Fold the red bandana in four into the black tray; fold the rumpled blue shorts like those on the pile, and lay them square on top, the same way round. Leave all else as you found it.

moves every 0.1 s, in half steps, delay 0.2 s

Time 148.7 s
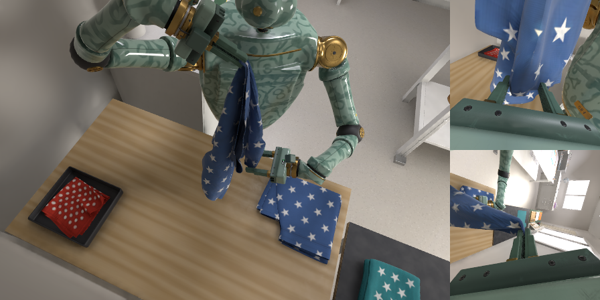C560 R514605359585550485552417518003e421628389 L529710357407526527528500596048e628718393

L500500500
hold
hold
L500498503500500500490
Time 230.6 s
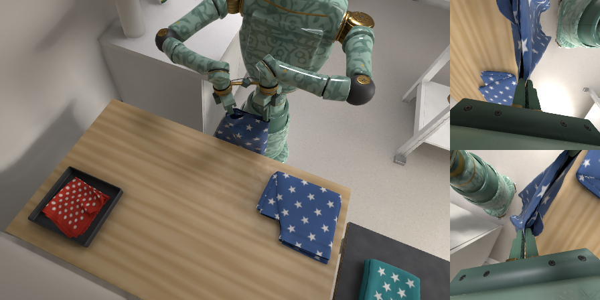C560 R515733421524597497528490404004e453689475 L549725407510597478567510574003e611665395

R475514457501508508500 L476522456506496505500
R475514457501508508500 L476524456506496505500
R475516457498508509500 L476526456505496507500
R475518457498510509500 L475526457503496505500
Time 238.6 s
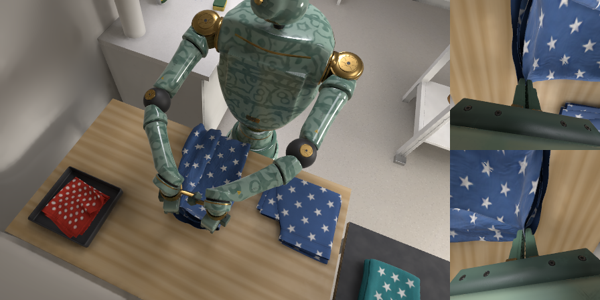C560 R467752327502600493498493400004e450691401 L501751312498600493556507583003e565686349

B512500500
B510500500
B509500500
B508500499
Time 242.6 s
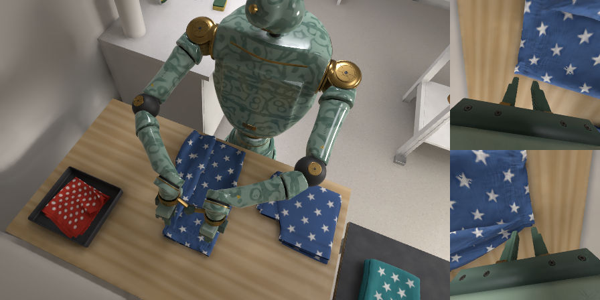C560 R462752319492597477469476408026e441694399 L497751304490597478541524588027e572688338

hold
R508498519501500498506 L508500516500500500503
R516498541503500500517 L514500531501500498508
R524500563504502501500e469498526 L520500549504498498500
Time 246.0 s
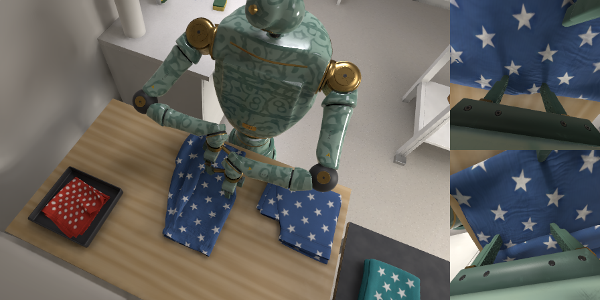C560 R500772389496600501462500408099e436709416 L518772357500600500538500592066e586702339

hold
R492500504 L500502500
R484500508 L500504500
R474500510
R470500512
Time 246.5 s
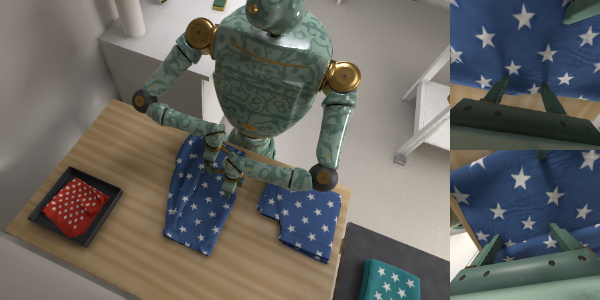C560 R498772390496600501462500408099e434708418 L518773357500600500538500592066e586702339

R467500512
R466498514
R466498514
R467500512
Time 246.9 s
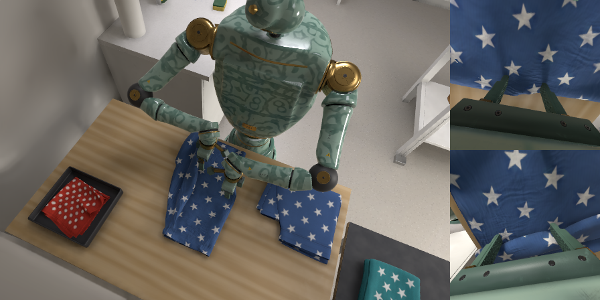C560 R491772393496600501462500408099e429706424 L518773357500600500538500592066e586702339

R467500512
R466500514
R466500514
R466500514
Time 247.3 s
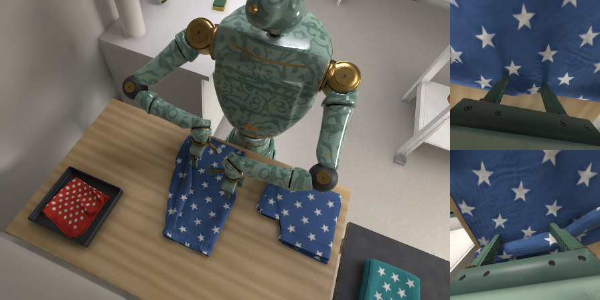C560 R483772396496600501462500408099e424703431 L518773357500600500538500592066e586702339

R466500514
R467500512
R467498512
R466498514
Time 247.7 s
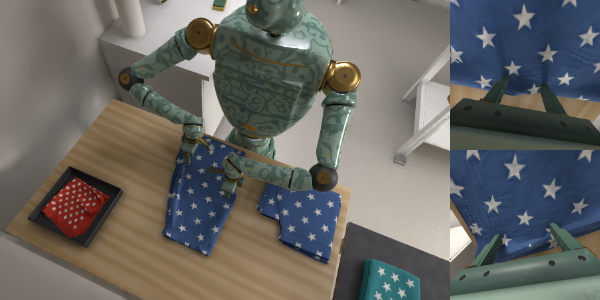C560 R476772398496600501462500407099e421700438 L518773357500600500538500592066e586702339

R466500514
R469500514
R470498512
R474496510
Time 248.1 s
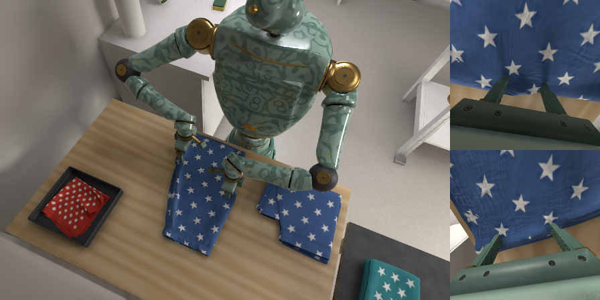C560 R469772401496600501462500408099e417696445 L518773357500600500538500592066e586702339

R479496507
R486498504
hold
hold
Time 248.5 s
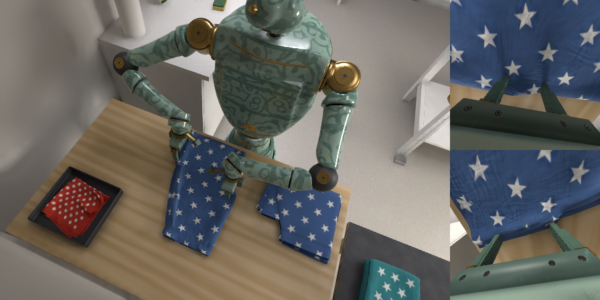C560 R464771403496600501462500408099e416694449 L518773357500600500538500592066e586702339

hold
R500480497
R500460490
R501452470501496498500
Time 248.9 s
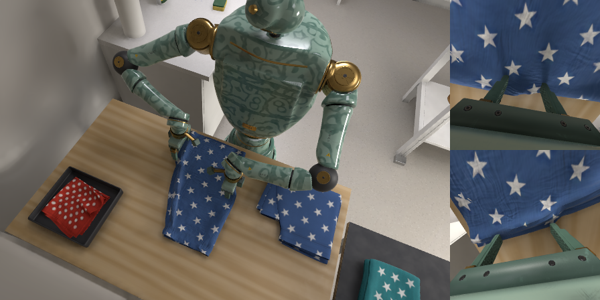C560 R464769403496600501462500408099e416693449 L518773357500600500538500592066e586702339

R499454446501492498500
R504468427500488500500
R507482417500488500500
R509492415500488500500
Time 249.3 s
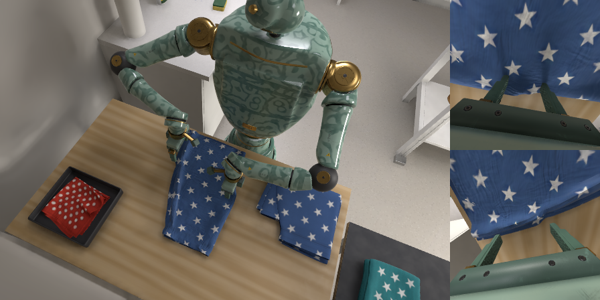C560 R465760392497600501467500406099e416690441 L518773357500600500538500592066e586702339

R510494413500490500500
R513494413500490500500
R514496414500490500500
R516496416500488500500
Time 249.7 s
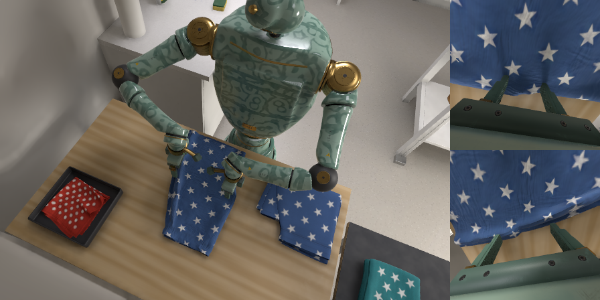C560 R467759373497600502475501403099e421692425 L518773357500600500538500592066e586702339

R517500417499486502497
R520512419497480500500
R523526426498474499500
R515540448500476500500
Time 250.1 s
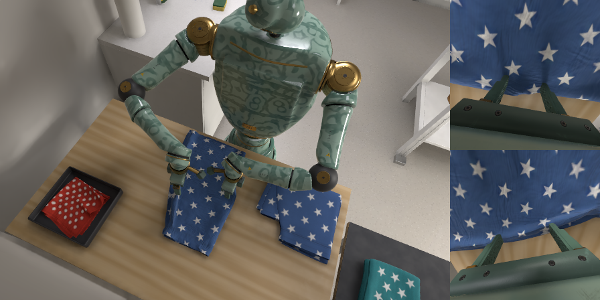C560 R471760355497600502486501401096e430694411 L518773357500600500538500592066e586702339

R507548472499484502500
R500544490497492500500
R496534499
R486520499
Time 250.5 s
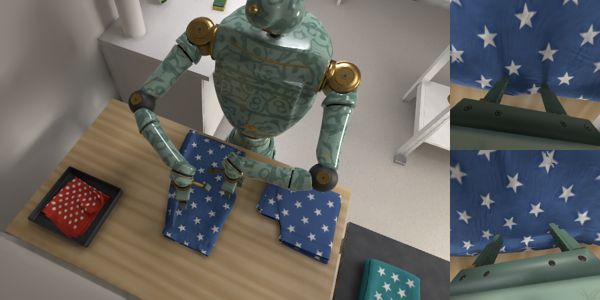C560 R473769347497600502499502400096e437699406 L518773357500600500538500592066e586702339

R476508499
R467500500
R468498502
R469500501
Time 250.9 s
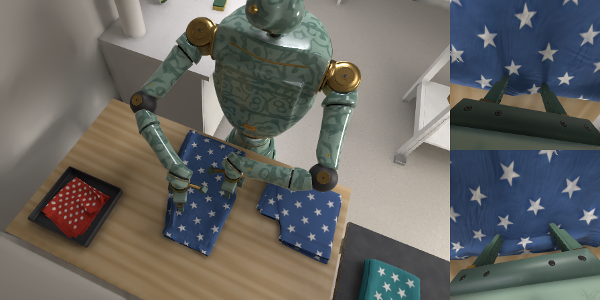C560 R467772347497600501499501400096e436700408 L518773357500600500538500592066e586702339

R469500501
R468500502
R468500502
R470500502
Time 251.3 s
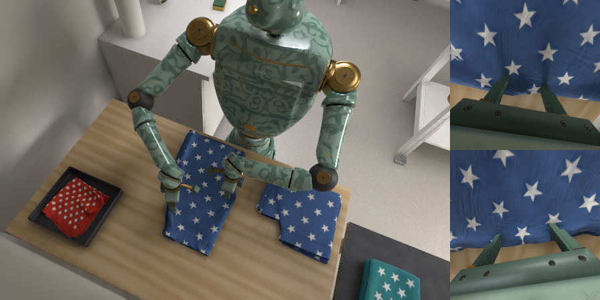C560 R460772347497600501499501400096e433700410 L518773357500600500538500592066e586702339

R469498501
R469496501
R473494502
R484494500
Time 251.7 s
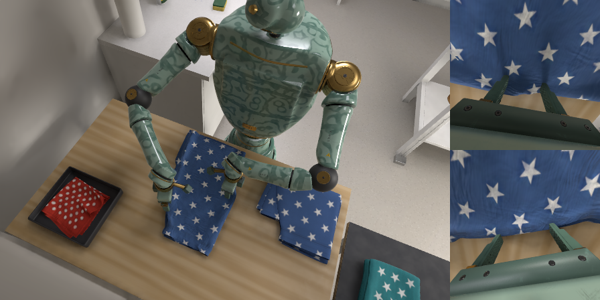C560 R454771348497600501499501400096e431699412 L518773357500600500538500592066e586702339

hold
hold
hold
hold
R500482503500500500497
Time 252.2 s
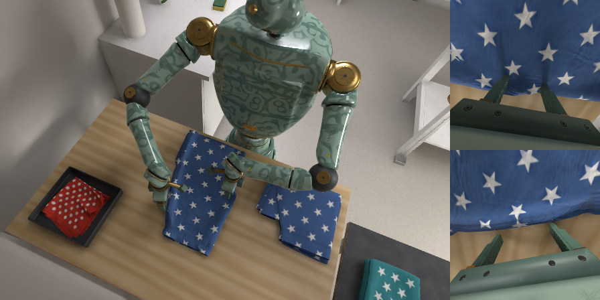C560 R452771348497600501499501400096e431698413 L518773357500600500538500592066e586702339

R499466507500500500492
R502456517500504500500
R509458530500508500493
R518474545501516498500
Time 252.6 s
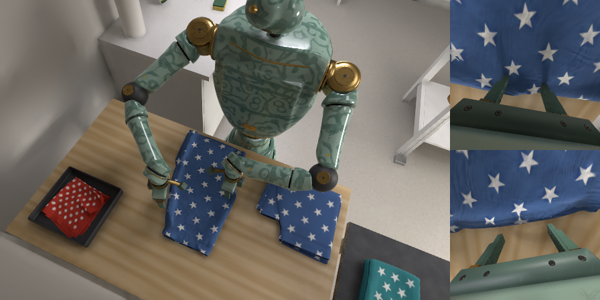C560 R453763350497600501497501400081e428695415 L518773357500600500538500592066e586702339

R528492558500524497494
R533500564500524497500
R535502566500522497495
R535502566500524497500
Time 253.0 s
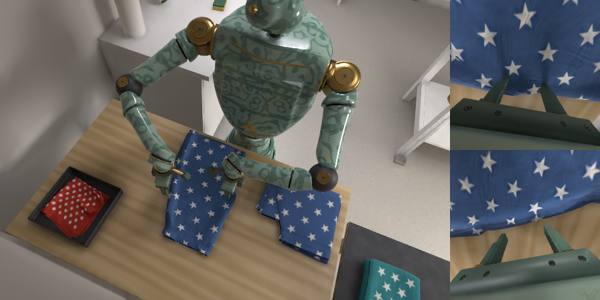C560 R459761362498600500481500402070e423693422 L518773357500600500538500592066e586702339

R533504564501524498496
R532512556501522498500
R528524545500518497500
R519538530501510498500
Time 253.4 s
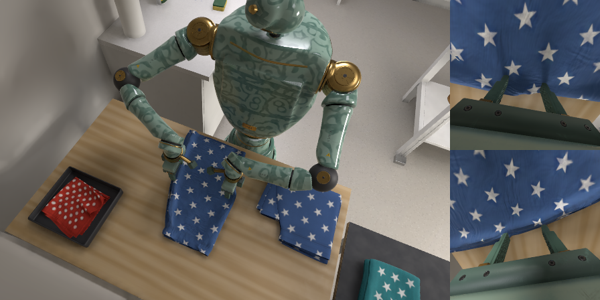C560 R465762374499600500466500406066e420694429 L518773357500600500538500592066e586702339

R509546515 L500504500
R503542505
R502530501 L502504501
R500514500
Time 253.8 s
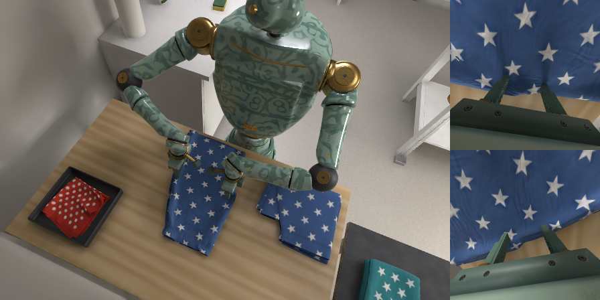C560 R468771378500600501462500408066e422699431 L518773357500600500538500592066e586702339

hold
hold
R500500500498500499493 L500504500500500500494
hold
hold
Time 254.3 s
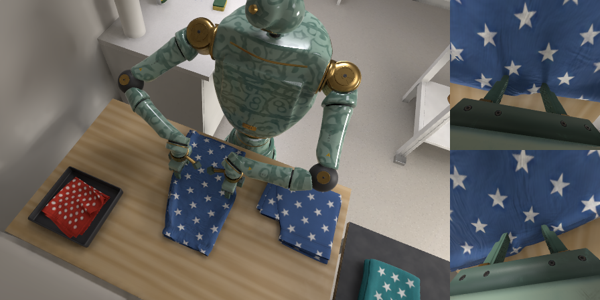C560 R468773378500600500462500407066e422699431 L518773357500600500538501592066e587702339

L502504501501500498500
R500500500502500501494 L502504501501500498494
hold
hold
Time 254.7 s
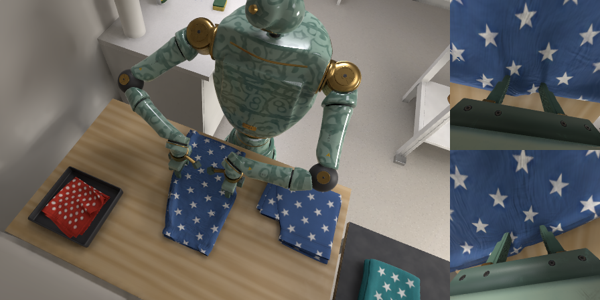C560 R468773378500600500462500407053e422699431 L518773357500600500538500592054e586702339

hold
R500500500498500499494 L502504501500500500493
hold
hold
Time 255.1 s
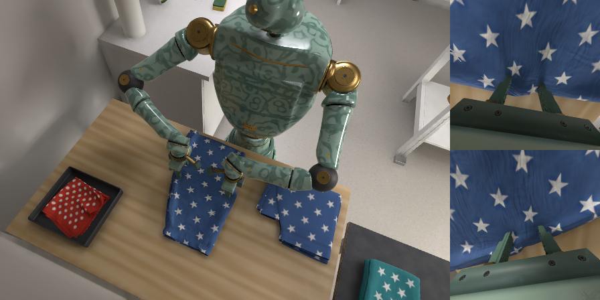C560 R468773378500600500462500407048e422699431 L518773357500600499538501592048e586702339

hold
R500500500502500501494 L502504501501500498494
hold
hold
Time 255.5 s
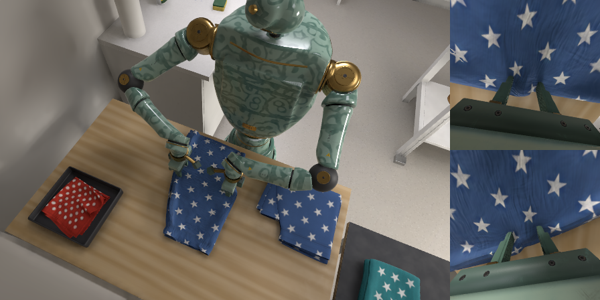C560 R468773378500600500462500407042e422699431 L518773357500600500538500592042e586702339

hold
R500500500500500500493 L502504501500500500493
hold
hold
hold
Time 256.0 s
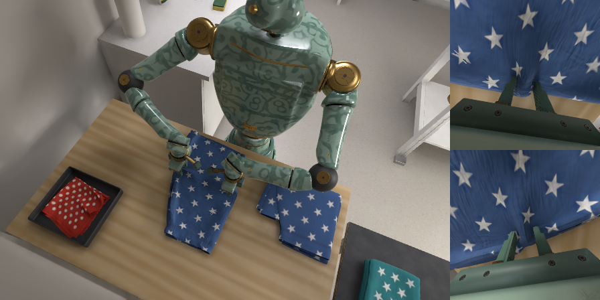C560 R468773378500600501462501407035e422699431 L518773357500600500538501592035e586702339

R500500500500500500495 L502504501501500498494
hold
L502504501500500500500
hold
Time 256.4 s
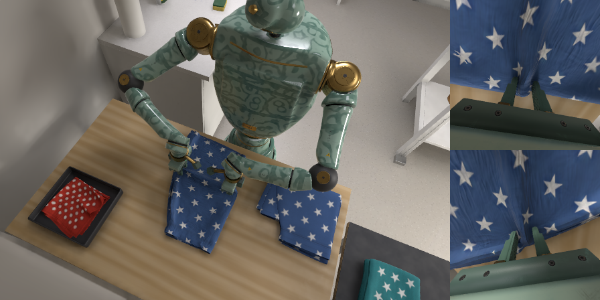C560 R468773378500600501462501407030e422699431 L518773357500600500538500592030e586702339

R500500500500500500493 L502504501500500500494
hold
hold
hold
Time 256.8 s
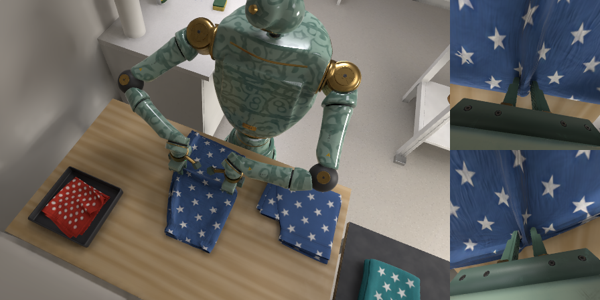C560 R468773378500600501462501407023e422699431 L518773357499600500538500592024e587702339

R502502501500500500494 L502504501501500498493
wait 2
R500500500
R500500500500500500494 L502504501500500500493
hold
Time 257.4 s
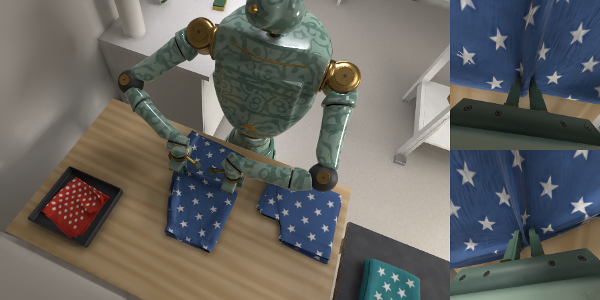C560 R468773378500600500462500407017e422699431 L518773357500600500538500592018e586702339

hold
hold
R499500502500500500496 L502506501500500500494
hold
hold
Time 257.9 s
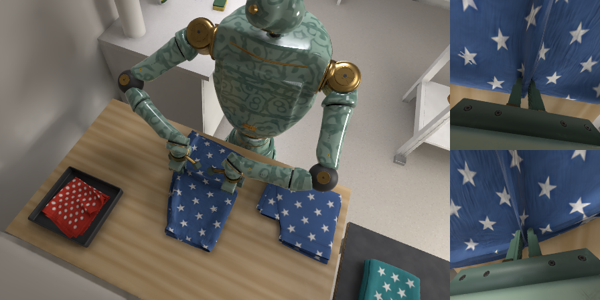C560 R468773378500600500462500408006e422699431 L518773357500600500538500592011e587702339

hold
R500500500500500500495 L502506501498500499495
hold
hold
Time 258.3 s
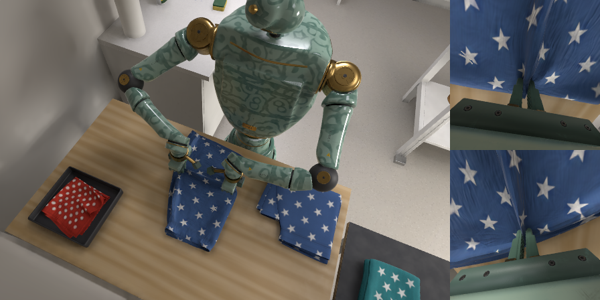C560 R468773378500600500462500408003e422699431 L518773357500600500538500593009e586702339

hold
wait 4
R500500500500500500510
R500502500500500500509
hold
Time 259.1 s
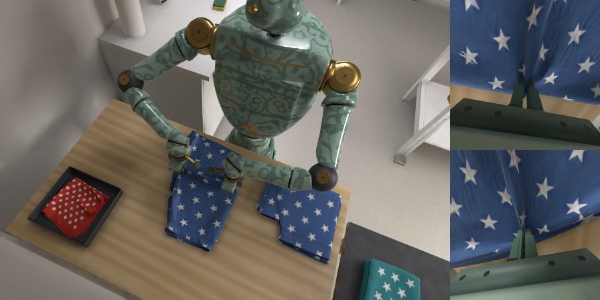C560 R468773378500600500462500408003e422699431 L518773357500600500538500593009e586702339

hold
R500500500
hold
hold
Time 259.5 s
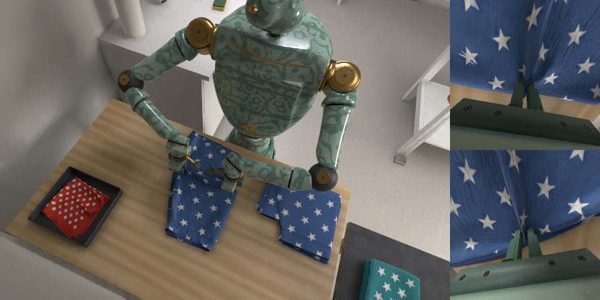C560 R468773378500600500462500408012e422699431 L518773357500600500538500593009e586702339

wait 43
R500500500500500500512
hold
hold
hold
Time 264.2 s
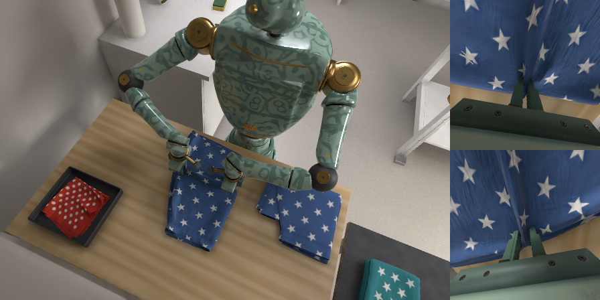C560 R468773378500600500462500408024e422699431 L518773357500600500538500593009e586702339

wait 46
R500500500500500500512
hold
hold
hold
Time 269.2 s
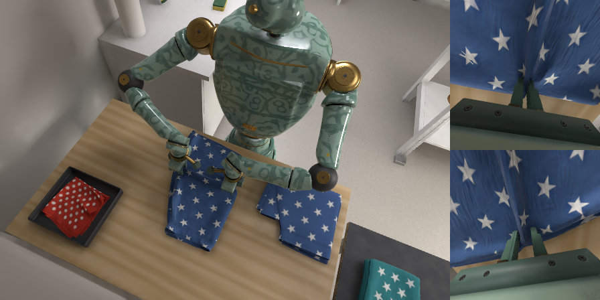C560 R468773378500600500462500408036e422699431 L518773357500600500538500593009e586702339

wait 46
R500500500500500500512
hold
hold
hold
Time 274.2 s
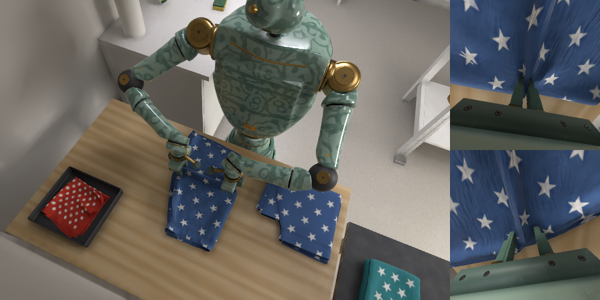C560 R468773378500600500462500408048e422699431 L518773357500600500538500593009e586702339

R500502500500500500510
hold
R500500500
hold
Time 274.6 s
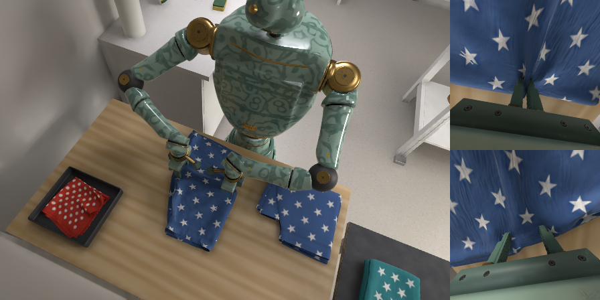C560 R468773378500600500462500408058e422699431 L518773357500600500538500593009e586702339

R500500500500500500510
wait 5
R500502500
hold
R500504500
R500506500
hold
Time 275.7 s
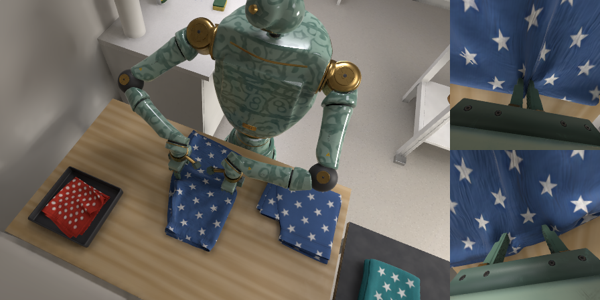C560 R468773378500600500462500408068e422699431 L518773357500600500538500593009e586702339

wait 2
R500504500500500500495
hold
R500506500
hold
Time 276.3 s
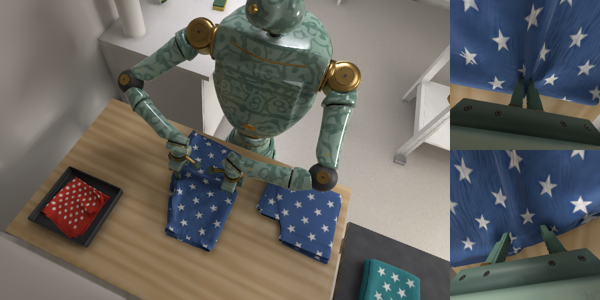C560 R468773378500600500462500408063e422700431 L518773357500600500538500593009e586702339

R500504500500500500493
hold
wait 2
R500506500502500501494
hold
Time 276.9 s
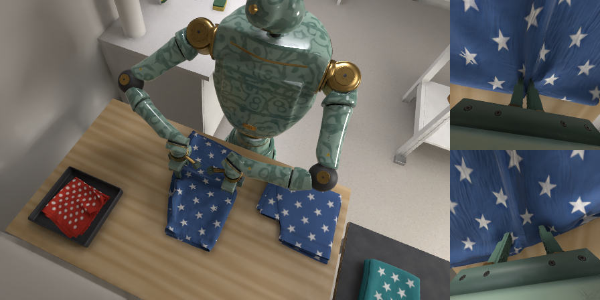C560 R468773378501600500462500408056e422700431 L518773357500600500538500593009e586702339

hold
hold
R500506500500500500494
hold
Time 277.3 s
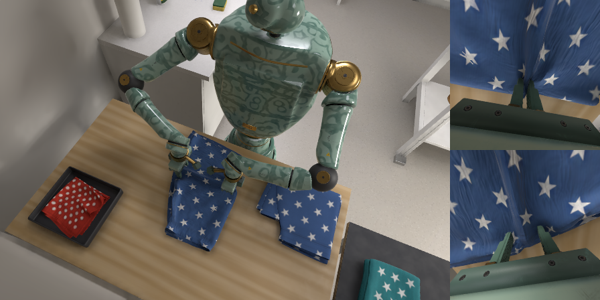C560 R468773378500600501462500408051e422700431 L518773357500600500538501593008e586702339

hold
hold
R500506500500500500493
hold
hold
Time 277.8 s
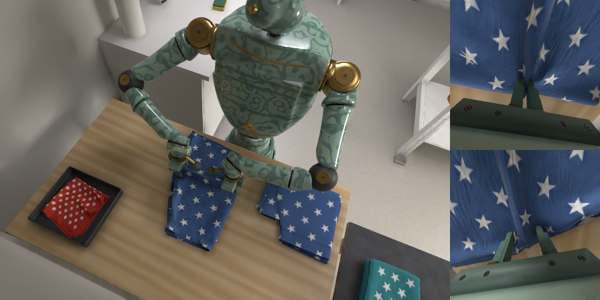C560 R468773378500600500462500408038e422700431 L518773357500600500538500593008e586702339

hold
R500506503500500500494
hold
hold
hold
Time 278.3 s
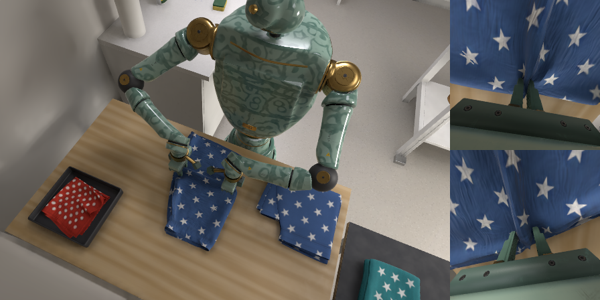C560 R468773378500600500462500408033e422700431 L518773357500600500538500593008e586702339

R499506502500500500493
hold
hold
hold
R499506502502500501494
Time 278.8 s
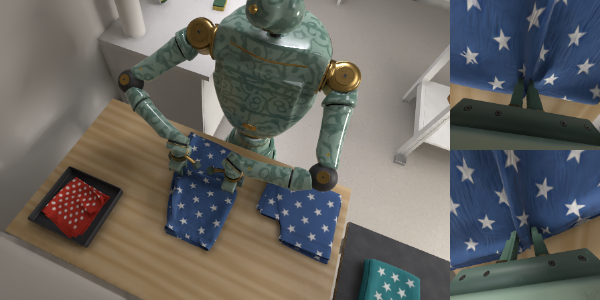C560 R468773378500600499462499408027e422700431 L518773357500600500538500593008e586702339

hold
hold
hold
R499506502500500500493
hold
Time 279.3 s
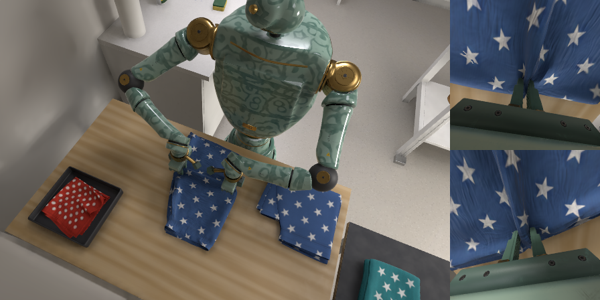C560 R468773378500600500462500408021e422700431 L518773357500600500538500593008e586702339

hold
hold
R499506502503500500494
hold
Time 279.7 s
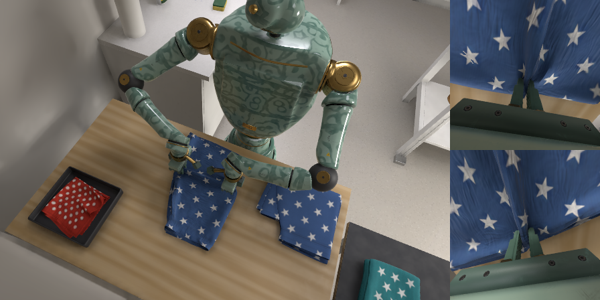C560 R468773378500600499462499408011e422700431 L518773357500600500538500593008e586702339

hold
hold
R499506502500500500495
R500506503500500500495
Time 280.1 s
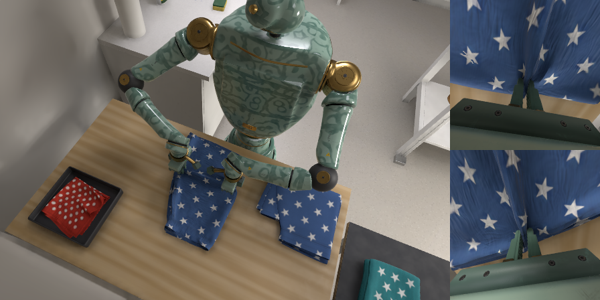C560 R468773378500600500462500408007e422700431 L518773357500600500538500593008e586702339

hold
R499506502502500501500
hold
hold
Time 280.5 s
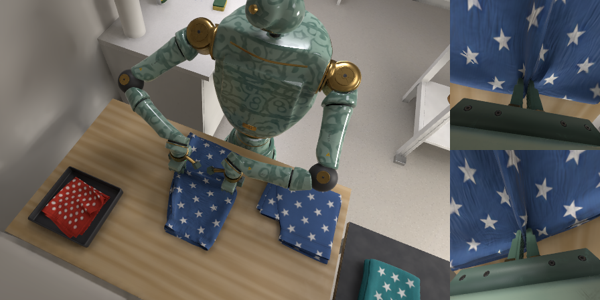C560 R468773378500600500462500408007e422700431 L518773357500600500538500593008e586702339

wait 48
R500500503 L501500498
R500492503 L501492498
R499480502 L501482498
R500472500 L500474500
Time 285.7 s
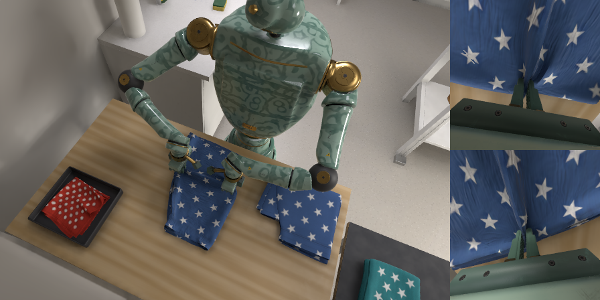C560 R468772378500600500462500407007e422699431 L518772357500600500538500593007e586701339

R500470500 L502470501
R500470500 L500470500
R500468500 L500470500
R500468500 L499470502
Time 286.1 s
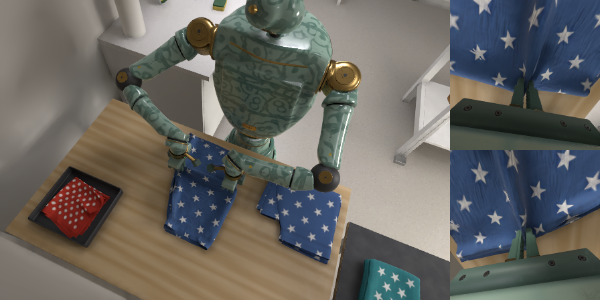C560 R468766378500600500462500408007e421696431 L518766357500600499538501593007e586698337

R500470500 L500470500
R500470500 L502472501
R500472500 L500474500
R500476500 L499478502
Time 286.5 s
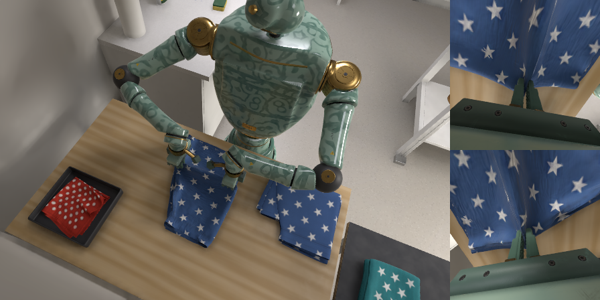C560 R468759378500600500462500408007e419693430 L518759357500600499538501592007e586694336

R500482500 L499482502
R500488500 L502488501
R502492501 L502494501
R502496501
